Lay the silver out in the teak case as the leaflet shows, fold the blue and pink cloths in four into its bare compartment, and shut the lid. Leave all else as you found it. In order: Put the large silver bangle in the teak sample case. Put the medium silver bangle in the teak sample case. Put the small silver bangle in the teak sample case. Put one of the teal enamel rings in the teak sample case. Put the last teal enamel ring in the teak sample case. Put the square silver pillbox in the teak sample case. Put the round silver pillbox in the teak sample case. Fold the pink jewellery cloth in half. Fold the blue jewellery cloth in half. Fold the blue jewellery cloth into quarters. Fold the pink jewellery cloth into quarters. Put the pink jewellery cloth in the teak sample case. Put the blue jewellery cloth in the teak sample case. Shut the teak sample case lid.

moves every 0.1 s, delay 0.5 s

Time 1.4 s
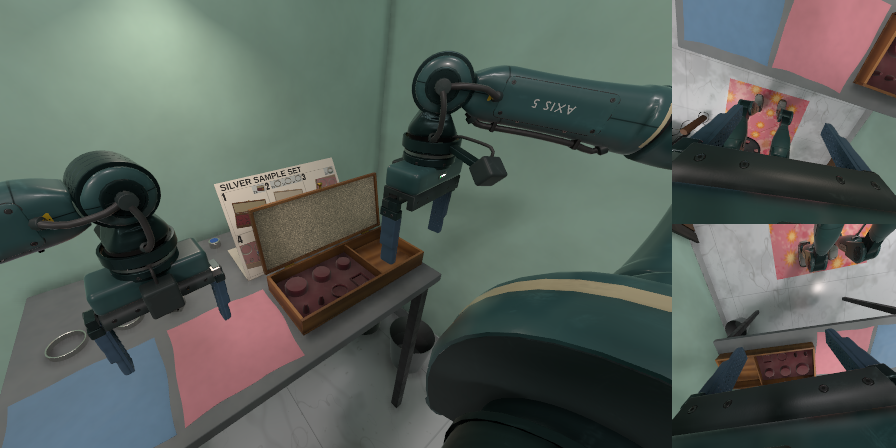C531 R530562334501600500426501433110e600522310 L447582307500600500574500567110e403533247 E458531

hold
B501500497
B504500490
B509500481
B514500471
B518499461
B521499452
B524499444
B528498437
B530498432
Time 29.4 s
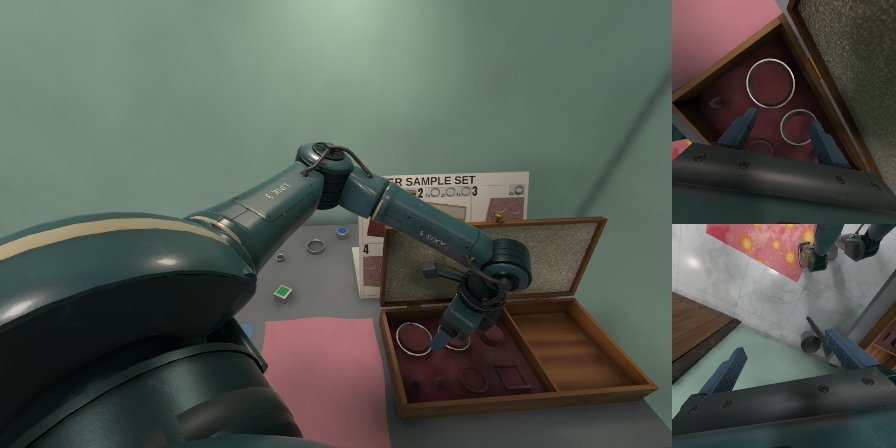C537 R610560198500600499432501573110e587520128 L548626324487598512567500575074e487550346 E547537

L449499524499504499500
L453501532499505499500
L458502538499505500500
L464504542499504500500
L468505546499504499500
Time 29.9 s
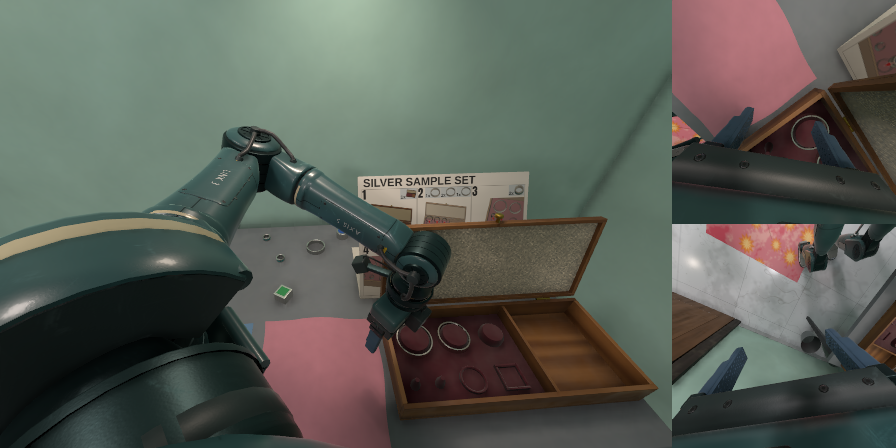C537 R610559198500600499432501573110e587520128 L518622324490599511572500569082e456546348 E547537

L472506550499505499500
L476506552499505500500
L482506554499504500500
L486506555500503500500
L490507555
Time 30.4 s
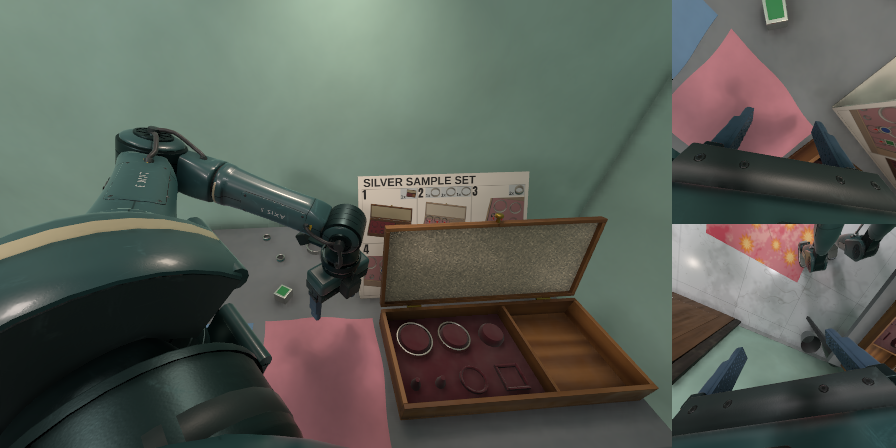C537 R610559198500600499432501573110e587520128 L497622340492599510578500563082e431545341 E547537

L493507556e518498512
L498506557
L502504557
L505504547
L506503537
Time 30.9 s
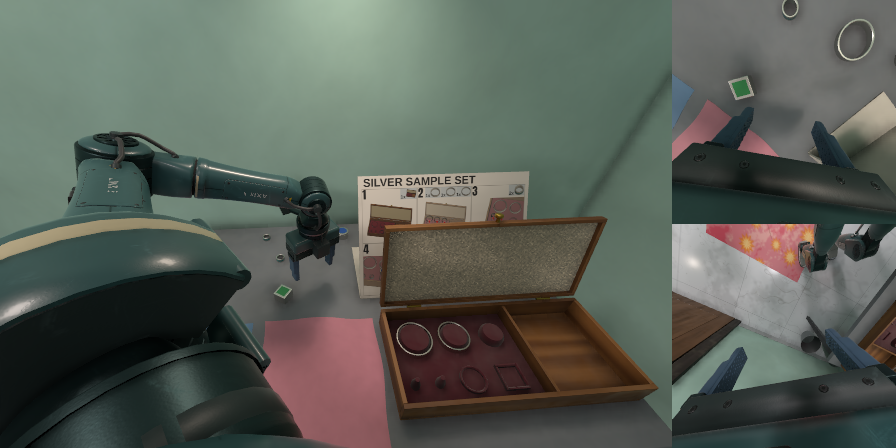C537 R610559198500600499432501573110e587520128 L484626371494599508582501557082e425546338 E547537

L505501520
L502500506
hold
L500500500
hold
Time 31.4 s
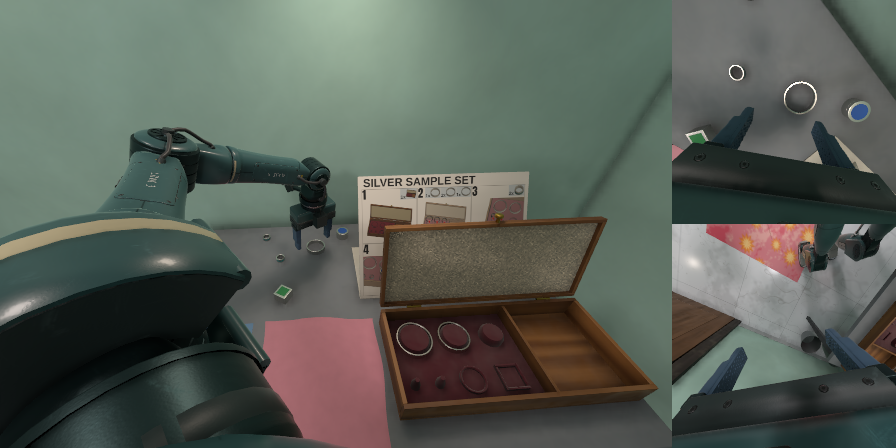C537 R610560198500600499432501573110e587520128 L484629399494599508582501557082e441547345 E547537

hold
hold
L500510501500500499500
L500520503
L499523503
L499521502
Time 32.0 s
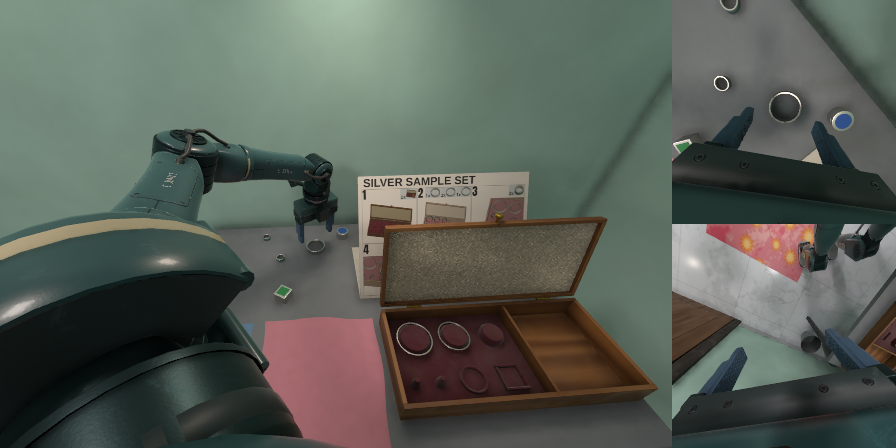C537 R610560198500600499432501573110e587520128 L484629403494599508582501557082e442547345 E547537

L499520501
L499518501
L500511501
L500504501
hold
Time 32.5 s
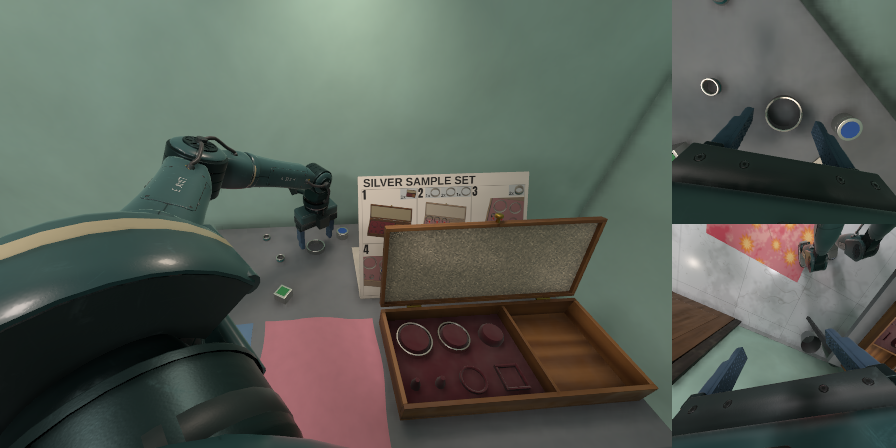C537 R610560198500600499432501573110e587520128 L484637404494600508582500557082e445550346 E547537

L500500500500500500465
hold
hold
hold
hold
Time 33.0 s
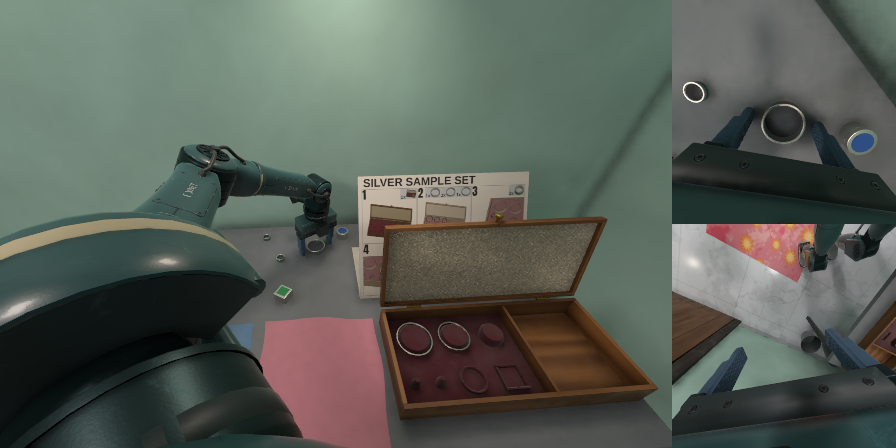C537 R610560198500600499432501573110e587520128 L484643404494599508582500557082e448553346 E547537

hold
hold
hold
L499488497
L497477491
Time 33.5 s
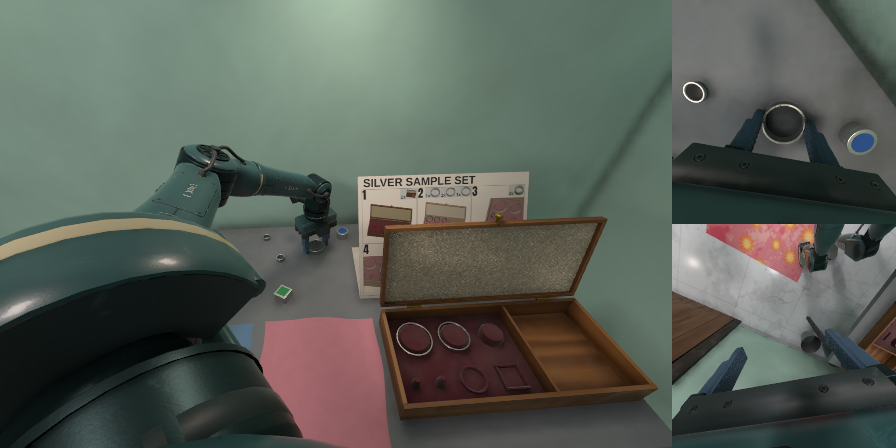C537 R610560198500600499432501573110e587520128 L484643404494599508582500557055e448553346 E547537

L491473476
L485477460
L484479451499500500500
L488479448
L495480447
L500480446
L507481446
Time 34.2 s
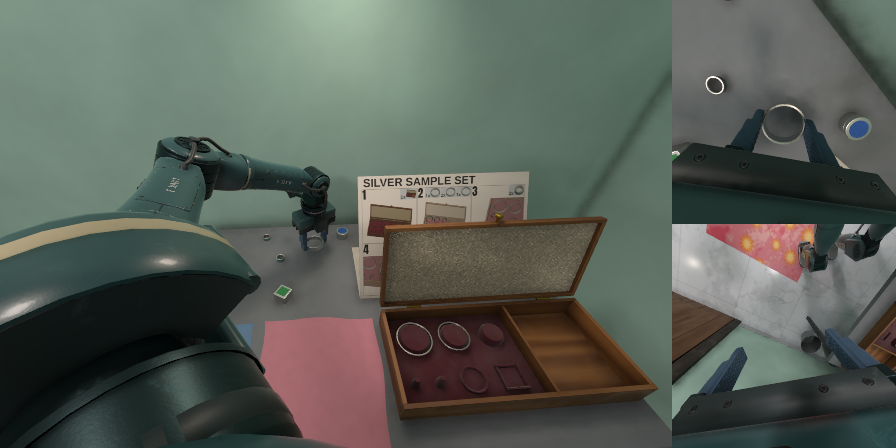C537 R610560198500600499432501573110e587520128 L481634397494599509582500557055e434547342 E547537

L513483446
L520485447
L525487449
L531489453
Re500500500 L536491456e532497522
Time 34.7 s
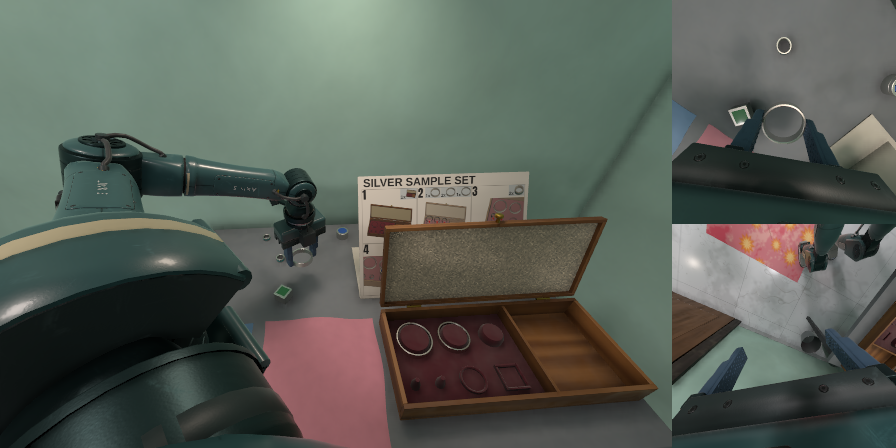C537 R610560198500600499432501573110e587520128 L478623369495599509582500557055e417545332 E547537

L541493461499499500500e544495527
L545494465499497500500e553494527
L548498467499493500500e561496525
L550499472500490500500
L552501478500489500500
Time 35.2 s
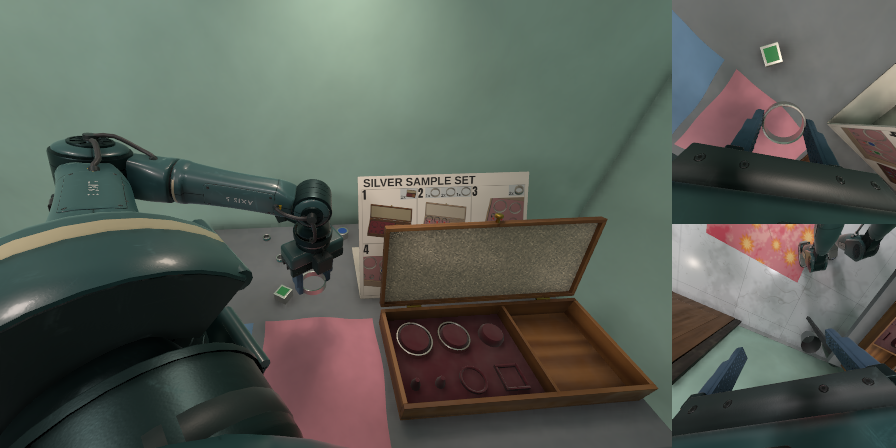C537 R610560198500600499432501573110e587520128 L491616342495599509582500557055e424544337 E547537

L554502482500488499500
L556504487500488499500
L556506491500488499500
L557508496500488499500e553504492
L557509501500488499500e550506488
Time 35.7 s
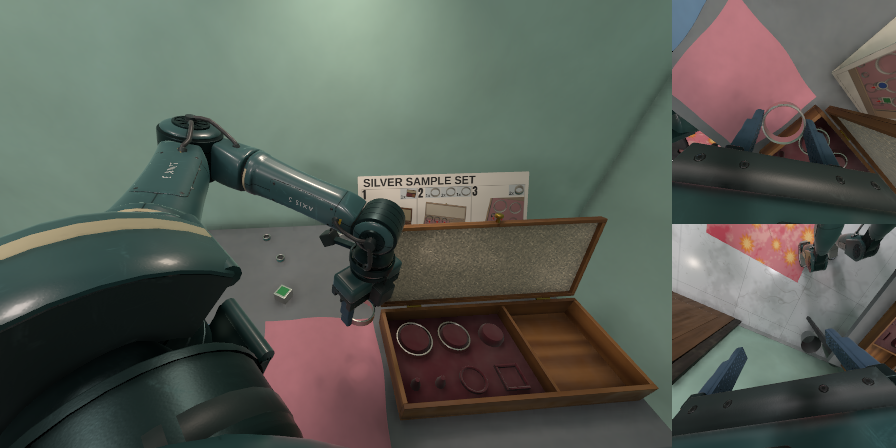C537 R610559198501600499432501573110e587520128 L517614325493599508575500566055e457543349 E547537

L557510506500489499500e547508485
L556512511500489499500e544510482
L554513516501490499500
L551513520501492499500
L544513520
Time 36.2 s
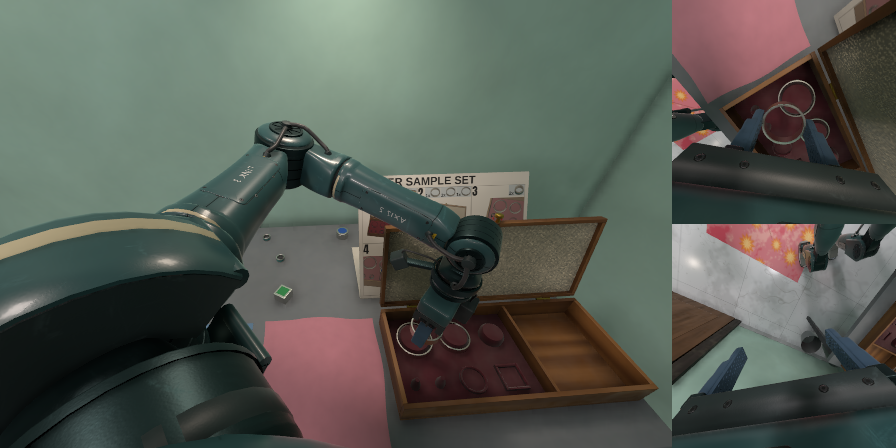C537 R610560198501600499432501573110e587519128 L547617320492599506559500581055e488546346 E547537

L534511518
L518506512501500499500
hold
hold
L499500502
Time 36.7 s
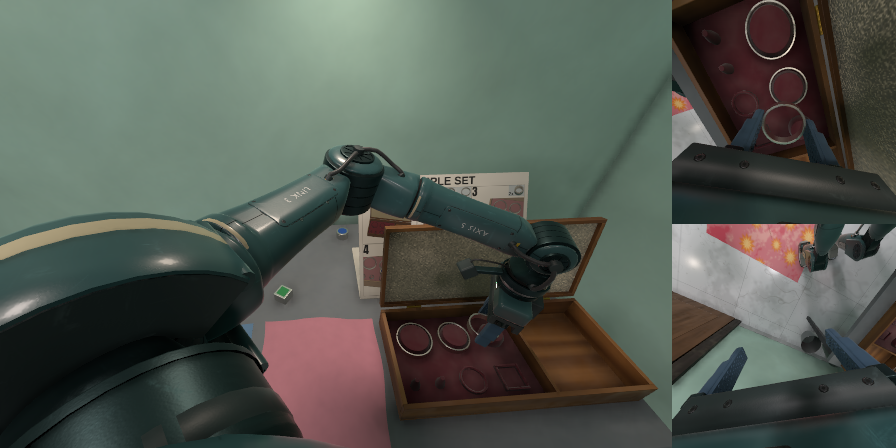C537 R610560198501600499432501573110e587520128 L576624327491599504543501590055e511552334 E547537

hold
L500500501
hold
hold
L501510500499500500500
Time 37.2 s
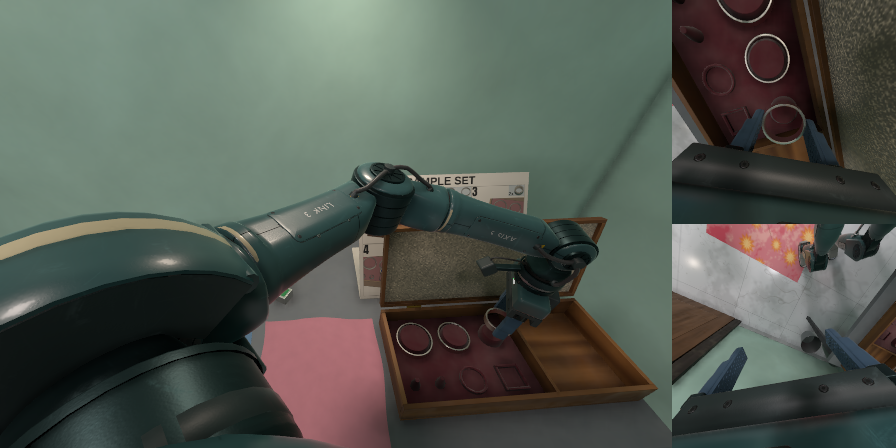C537 R610560198501600499432501573110e587520128 L583626330492600505543500590055e515553331 E547537

L501518501
L501519501
L501515500500500499500
L500513500
L500512500
L500512500
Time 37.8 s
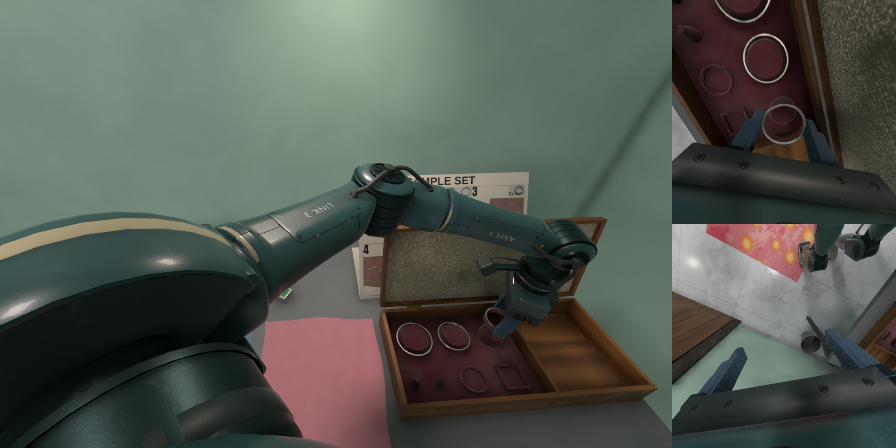C537 R610560198500600499432501573110e587520128 L583629330491600504543501590055e516556330 E547537

L500511501500500500510
L501507501500500500509
hold
L500501500
hold
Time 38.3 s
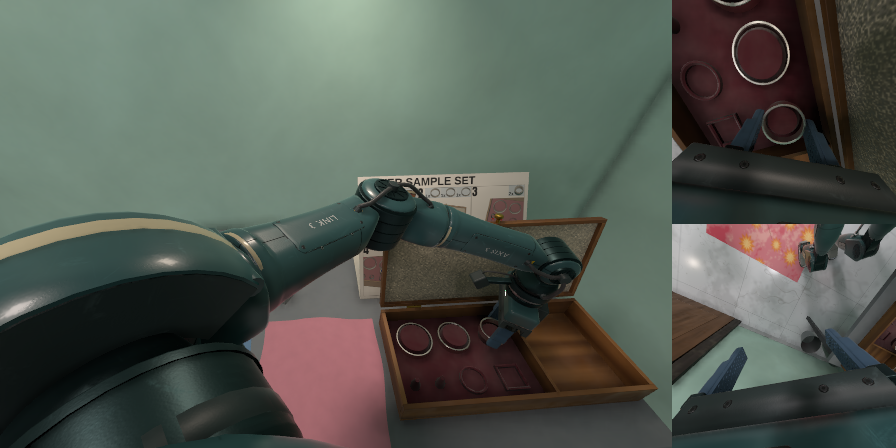C537 R610560198500600499432501573110e587520128 L583636330491600503543501590055e516560328 E547537

hold
L500488500
L498476498
L490474490
L480480480
L468484475
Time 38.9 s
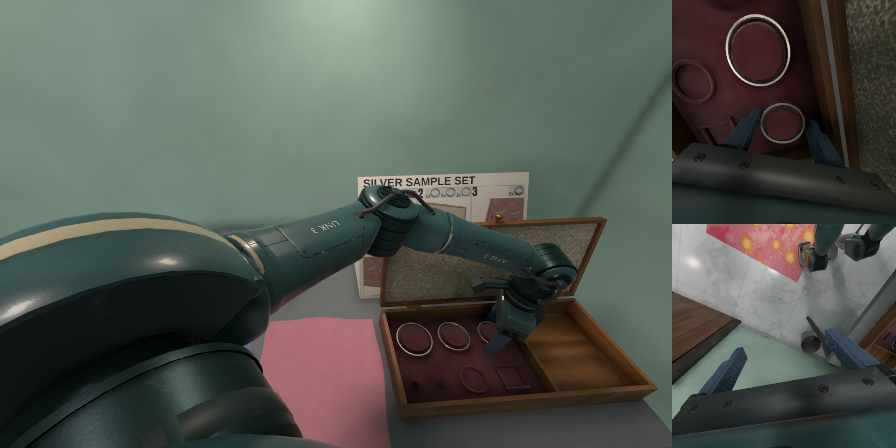C537 R610560198500600499432501573110e587520128 L583639331492600504543500590064e517561327 E547537

L458487474
L452488479
L448490485499500501486
L446491492
L444493498e454491517
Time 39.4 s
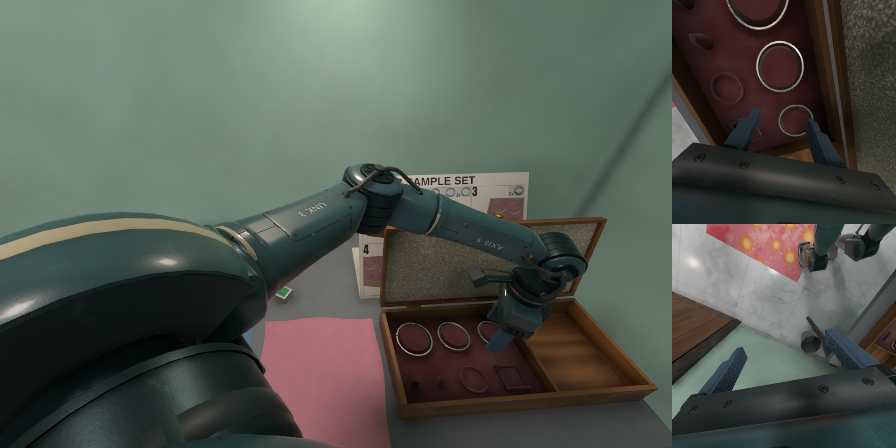C537 R610560198500600499432501573110e587520128 L575628323492600504543500590064e508554335 E547537

L444494504e452490514
L445495508
L445496512
L447497516500499500500
L448498519500496500500
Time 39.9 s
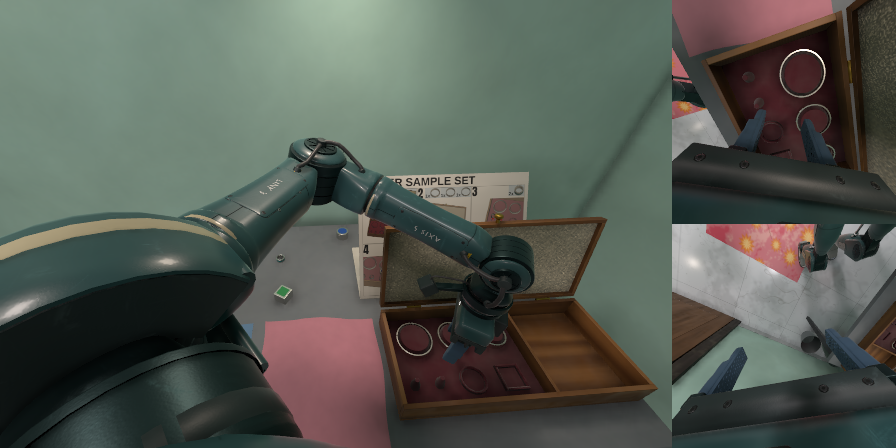C537 R610560198500600499432501573110e587520128 L548622316492600504543500590050e487549346 E547537

L449498521499493500500
L451499524499492499500
L452500526500491499500
L453501528500490499500
L454501530500490499500
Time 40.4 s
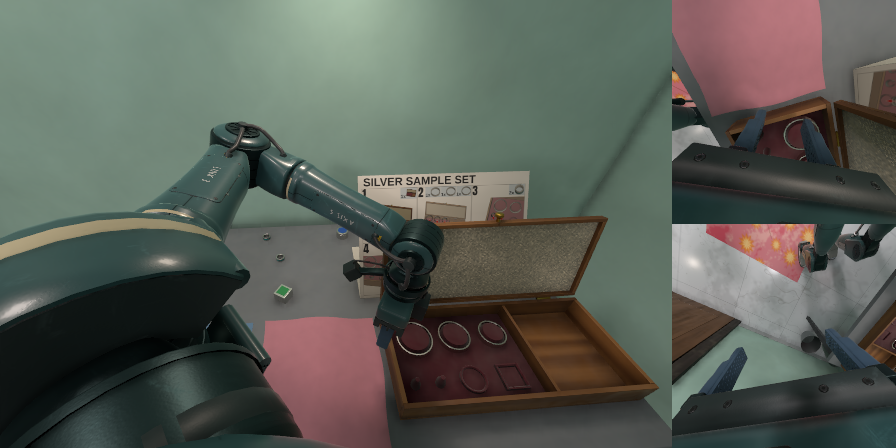C537 R610559198500600499432501573110e587519128 L519620323493600503541500591050e456545348 E547537

L456501532500491499500
L458502534499491499500
L460503536500491499500
L461504538500491499500
L463505540500490499500
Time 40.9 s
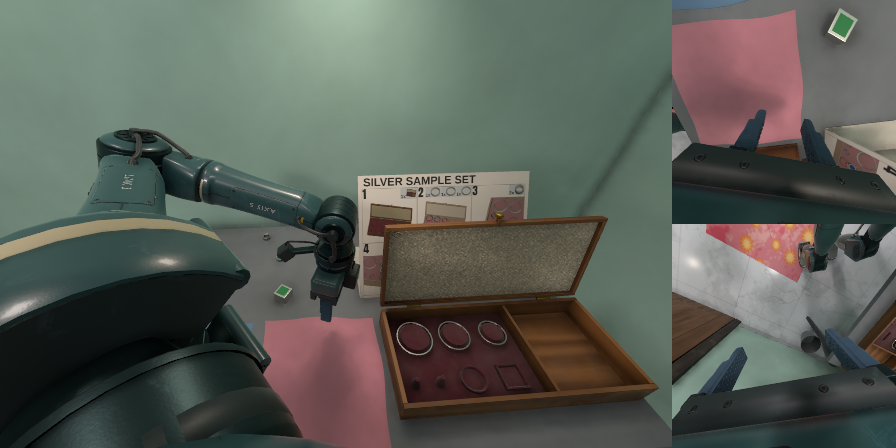C537 R610559198500600499432501573110e587520128 L492619337495600501525500597050e423545336 E547537

L466506543500490499500
Re500500499 L470508546501491499500e498503498
L474509547501491499500
L483510550501492499500
L490512550501495499500
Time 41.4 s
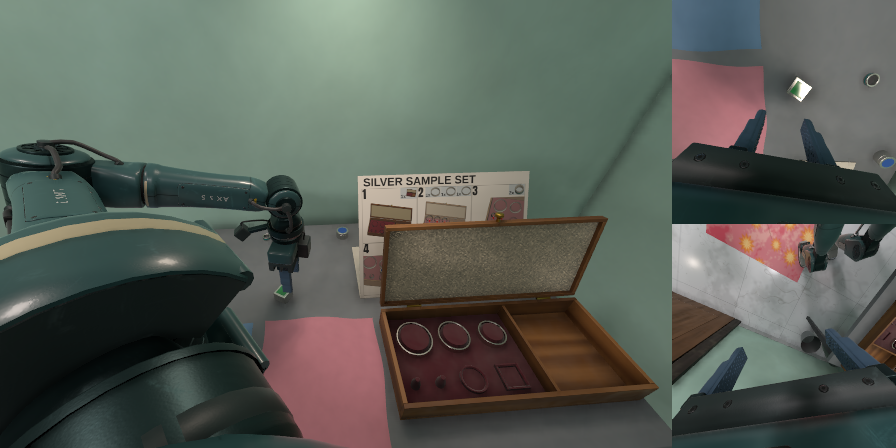C537 R610559198500600499432501573110e587520128 L471621357498600499507501600050e409544324 E547537

L500512544501497500500
L506510533
L506506518
L503502506
hold
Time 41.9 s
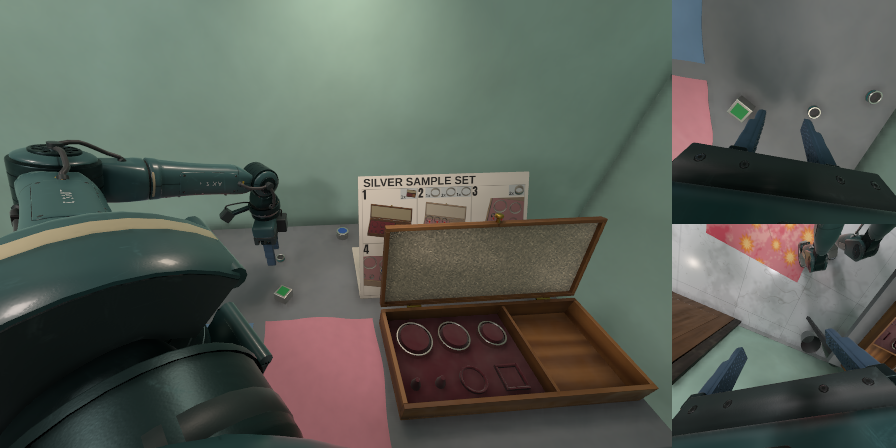C537 R610559198500600499432501573110e587520128 L458627382500600500493500600050e414545329 E547537

hold
L500500500
hold
hold
hold
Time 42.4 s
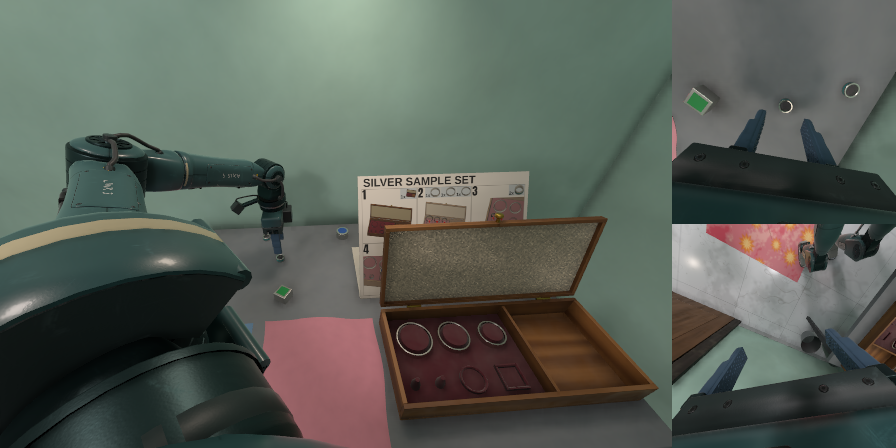C537 R610559198500600499432501573110e587520128 L460629392500600500492500600050e421546335 E547537

L498510501
L497519501
L498522501
L499520500500501499500
L499519500
L500518500500500500500
L501511500
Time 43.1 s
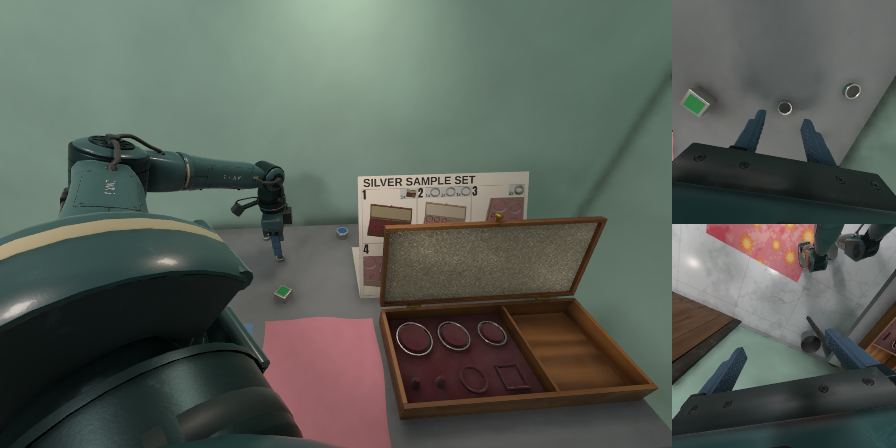C537 R610559198500600499432501573110e587520128 L459632392500600500492500600050e421546335 E547537

hold
L500500500
L500500500500500500465
hold
hold
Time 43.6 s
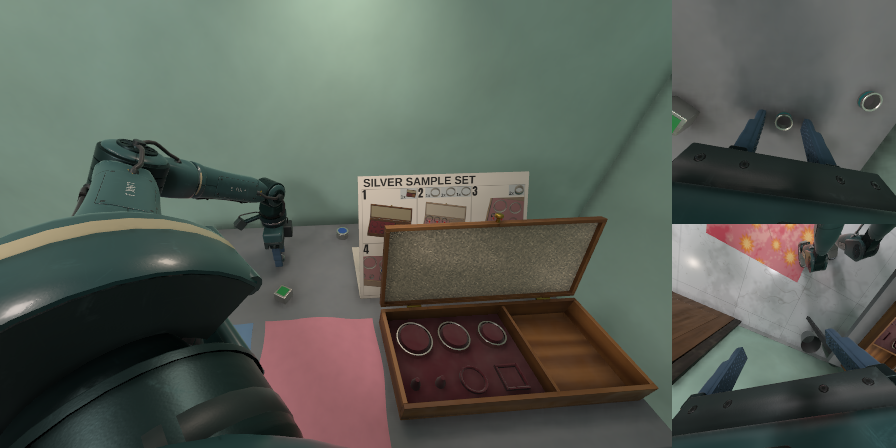C537 R610559198500600499432501573110e587520128 L459643392500600500492500600050e426548338 E547537

hold
hold
hold
hold
hold
L499488498
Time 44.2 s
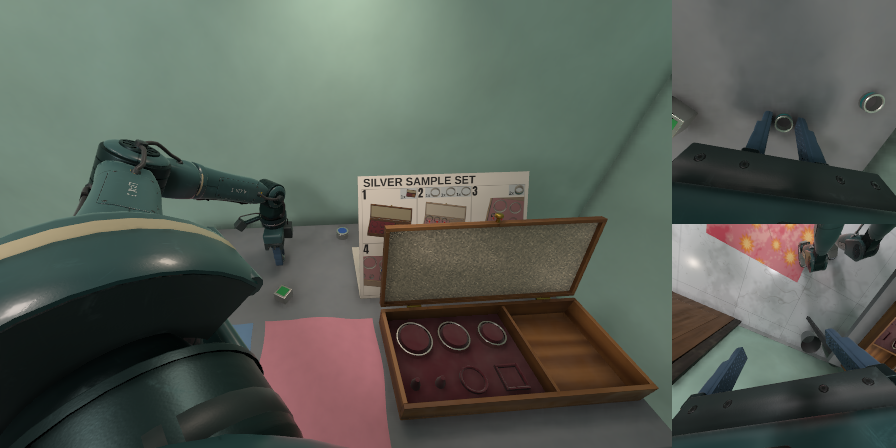C537 R610559198500600499432501573110e587520128 L459643392500600500492500600024e426548338 E547537

L498477493
L495474477
L494478460
L501480452
L510482449
L519484450e483500482
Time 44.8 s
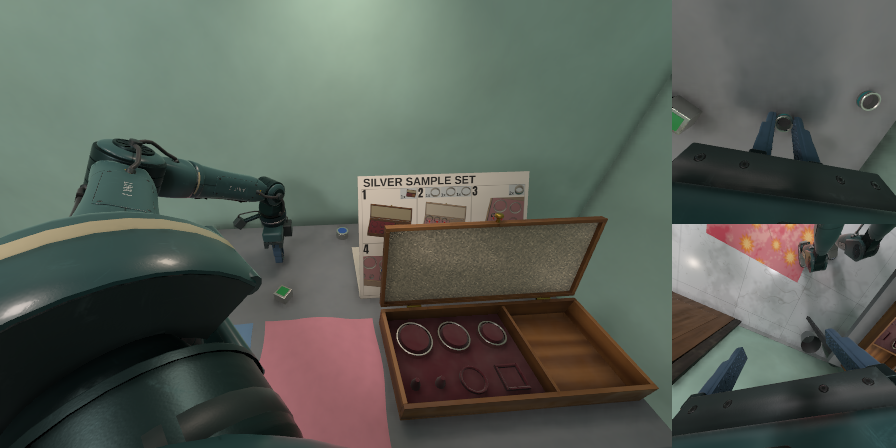C537 R610559198500600499432501573110e587520128 L459638391500600500492500600023e423547336 E547537

L525487452e491503488
L530489454
L534491456
L538493458
L539494459
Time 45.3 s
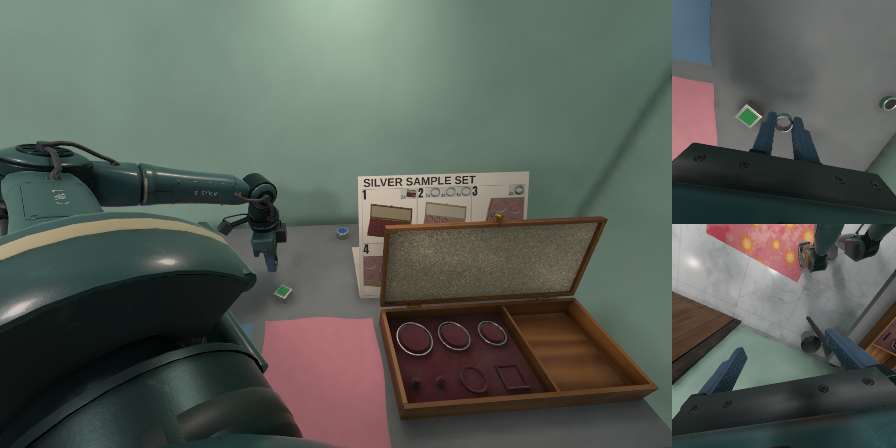C537 R610559198500600499432501573110e587520128 L460628369500600501492499600023e409544325 E547537

L541495461
L542495463
L543496464499500500500e541500531
L544498465e549498531
L544499467e555498529
